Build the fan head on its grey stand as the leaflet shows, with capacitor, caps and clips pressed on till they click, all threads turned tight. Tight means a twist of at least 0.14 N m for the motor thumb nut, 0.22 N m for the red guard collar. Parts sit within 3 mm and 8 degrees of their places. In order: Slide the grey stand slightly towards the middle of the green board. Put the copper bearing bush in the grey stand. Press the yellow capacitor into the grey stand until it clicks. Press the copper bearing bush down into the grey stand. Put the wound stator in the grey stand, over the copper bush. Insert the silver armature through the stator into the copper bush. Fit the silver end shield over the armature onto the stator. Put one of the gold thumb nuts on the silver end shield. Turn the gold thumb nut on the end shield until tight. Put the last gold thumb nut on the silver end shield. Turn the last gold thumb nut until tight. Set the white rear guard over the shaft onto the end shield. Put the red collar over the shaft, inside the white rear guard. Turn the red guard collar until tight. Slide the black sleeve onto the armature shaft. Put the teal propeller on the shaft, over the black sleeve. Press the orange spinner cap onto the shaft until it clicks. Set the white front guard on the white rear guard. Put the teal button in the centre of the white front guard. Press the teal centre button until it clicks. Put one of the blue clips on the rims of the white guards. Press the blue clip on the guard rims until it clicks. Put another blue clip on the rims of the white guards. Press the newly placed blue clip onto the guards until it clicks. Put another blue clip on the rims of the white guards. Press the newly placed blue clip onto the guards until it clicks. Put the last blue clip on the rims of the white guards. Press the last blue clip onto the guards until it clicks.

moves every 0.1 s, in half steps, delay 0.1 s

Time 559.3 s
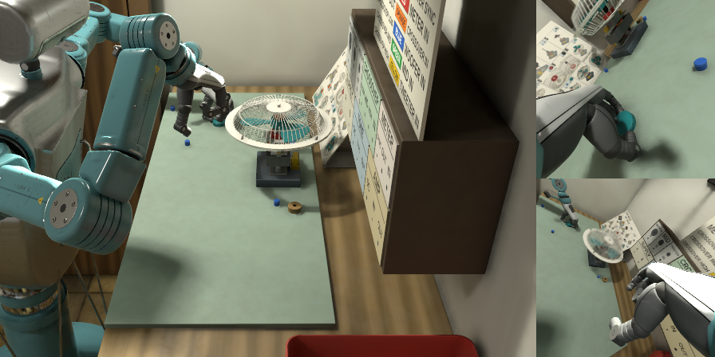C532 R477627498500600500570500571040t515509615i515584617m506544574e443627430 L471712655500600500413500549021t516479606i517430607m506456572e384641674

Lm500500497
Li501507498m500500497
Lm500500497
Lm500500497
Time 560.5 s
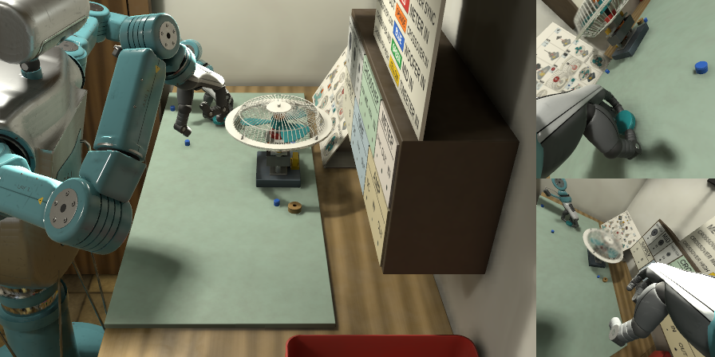C532 R477627498500600500570500571040t515509615i515584617m506544574e443627430 L471708655500600500413500549019t517477606i517430607m506455563e382641674

L500408500
L500396500
L505394493
L512396483
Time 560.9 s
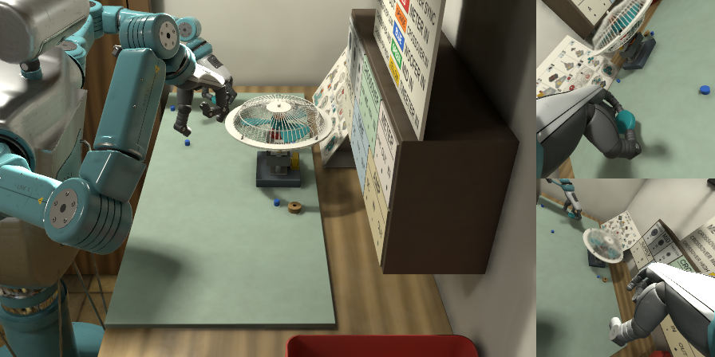C532 R477627498500600500570500571040t515509615i515584617m506544574e443627430 L471688655500600500413500549019t517477606i517430607m506455563e381639674

L523406466
L534418447
L547442429
L554460416
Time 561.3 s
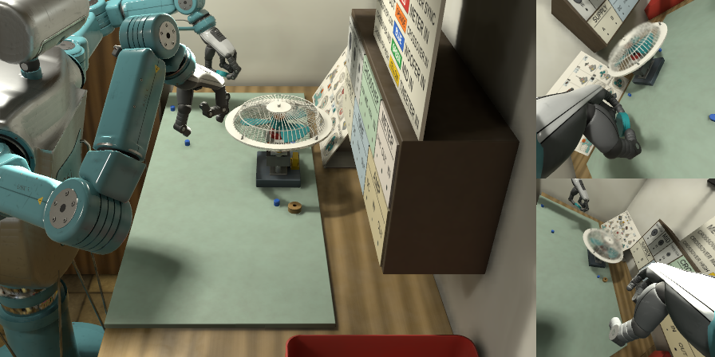C532 R477627498500600500570500571040t515509615i515584617m506544574e443627430 L477669646500600500413500549019t517477606i517430607m506455563e392639674

L558474412
L558482410e583492482
L559486409
L559484409499500498500
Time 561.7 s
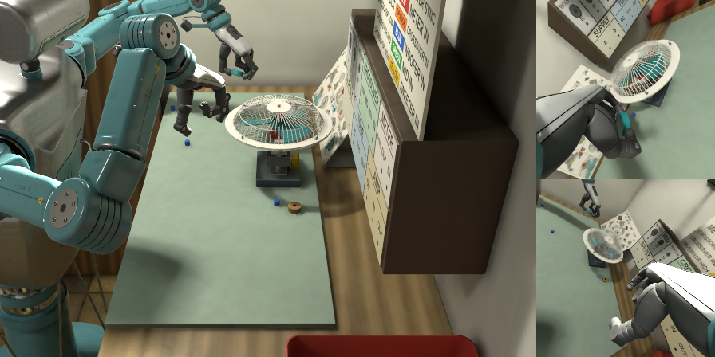C532 R477627498500600500570500571040t515509615i515584617m506544574e443627430 L489663628500600500413499549019t517477606i517430607m506455563e411638670

L559488409
L558486410
L558484410e578484451
L558484410e577478443
